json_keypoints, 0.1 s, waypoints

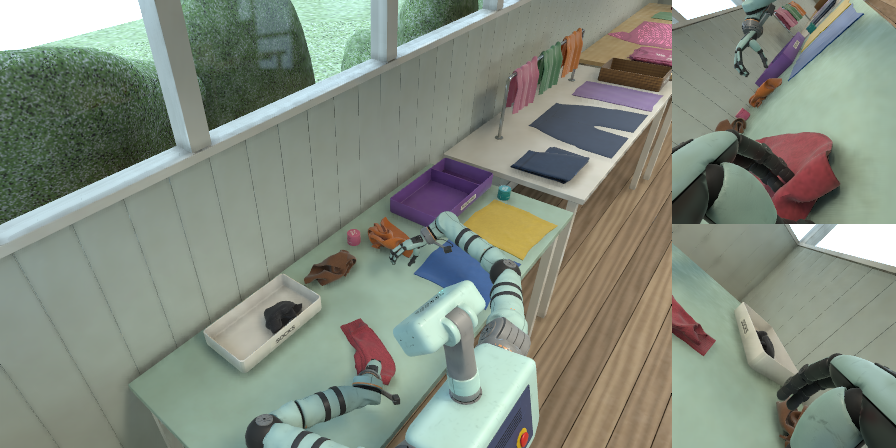R 572 -475 116, 23 34 -91, 52 75 41, 53, tips 13 6 104, 18 72 105, 4 72 105. L 389 -87 25, 15 -23 -96, -53 80 -27, 35, tips 13 -16 104, 18 -63 105, 3 -63 105. Base. Camera -165 632 1267, 55 -59 -59, -75 -66 -5
{"right": {"points": [544.5, -515.7, 225.5, 553.1, -502.5, 101.0, 591.2, -447.7, 131.0], "thumb": [12.6, 6.2, 104.1], "index": [17.7, 71.5, 105.1], "middle": [3.7, 72.2, 105.0]}, "left": {"points": [370.8, -59.2, 140.4, 374.3, -64.5, 17.4, 403.5, -108.7, 32.5], "thumb": [12.5, -15.7, 104.5], "index": [17.6, -63.2, 105.3], "middle": [3.3, -63.5, 105.4]}, "base": [0.0, 0.0, 0.000]}

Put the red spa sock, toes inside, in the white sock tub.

{"right": {"points": [544.1, -514.8, 226.0, 552.4, -502.9, 101.2, 591.4, -447.6, 131.0], "thumb": [12.6, 5.6, 104.4], "index": [17.7, 71.7, 105.0], "middle": [3.7, 72.4, 105.0]}, "left": {"points": [369.4, -57.3, 145.5, 370.9, -59.7, 21.6, 403.6, -109.4, 38.4], "thumb": [12.5, -12.4, 104.4], "index": [17.7, -66.5, 105.3], "middle": [3.3, -66.7, 105.4]}, "base": [-0.1, 0.7, 0.000]}
